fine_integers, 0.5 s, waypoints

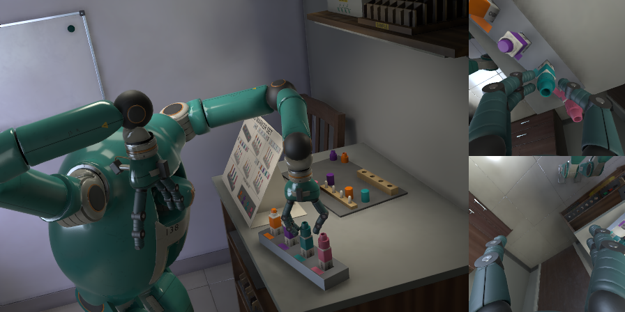R 307 -315 346, 0 0 -100, 0 100 0, 126, tips 0 -75 146, 12 74 147, -12 74 147. L 483 73 115, 0 -1 -100, 99 10 0, 36, tips 0 27 145, 12 -26 146, -12 -26 146. Base. Camera 861 -1082 832, -40 84 -37, 92 37 -14
30677,-31455,34599,-8,31392,34,12610,0,-7489,14558,1152,7363,14674,-1152,7363,14674,48277,7262,11470,20960,23281,-176,3571,0,2676,14513,1151,-2614,14644,-1152,-2596,14643,0,0,0

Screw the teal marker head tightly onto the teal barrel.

30683,-31447,34599,-9,31392,37,12610,0,-7487,14560,1151,7360,14675,-1151,7360,14675,48349,7165,11637,21215,23049,-194,1018,0,887,14063,1151,-988,14309,-1152,-922,14324,-5,9,1
